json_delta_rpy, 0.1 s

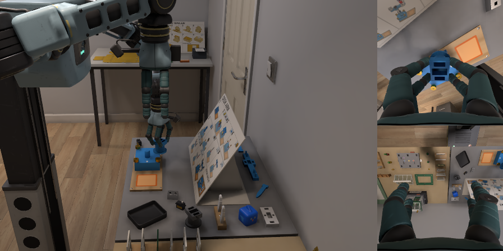R 343 -337 1292, 0 0 -100, 0 100 0, 112, tips 19 -66 131, 19 66 131, -19 66 131, -19 -66 131. L 341 148 933, 1 0 -100, -54 -84 -1, 30, tips 18 22 130, 19 -24 131, -19 -23 131, -19 22 130. Base. Camera 361 -1054 1572, 7 90 -43, 100 -7 2

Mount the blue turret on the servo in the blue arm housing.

{"right": {"position": {"x": -0.1, "y": 0.3, "z": 0.1}}, "left": {"position": {"x": -11.8, "y": 5.0, "z": -2.7}, "rotation": {"roll": 0.0, "pitch": -0.1, "yaw": 7.8}, "grip": 0.13}}
